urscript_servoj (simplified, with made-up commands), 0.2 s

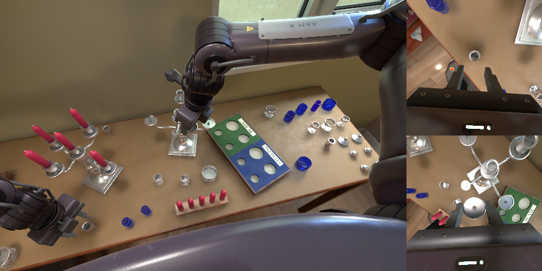R joints 102 34 -102 111 -69 -1 -58, 472 -56 1033, 19 18 -97, 70 -71 1, 46. L joints 94 81 -125 127 -63 -18 3, 300 320 882, 0 -1 -100, 78 -62 0, 42. Torso joints 798. Base. Camera 123 -14 1497, 54 -13 -83, -24 -97 0
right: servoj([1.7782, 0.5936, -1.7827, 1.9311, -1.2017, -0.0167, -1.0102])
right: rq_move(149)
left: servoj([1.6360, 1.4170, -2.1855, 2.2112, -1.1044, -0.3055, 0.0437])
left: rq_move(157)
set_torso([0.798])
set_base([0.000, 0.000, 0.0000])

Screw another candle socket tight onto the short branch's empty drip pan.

right: servoj([1.7844, 0.5218, -1.7593, 1.9060, -1.2156, -0.0076, -0.9585])
right: rq_move(166)
left: servoj([1.5329, 1.3959, -2.1555, 2.1298, -1.0235, -0.3207, -0.0289])
set_torso([0.799])
set_base([0.000, 0.000, 0.0005])
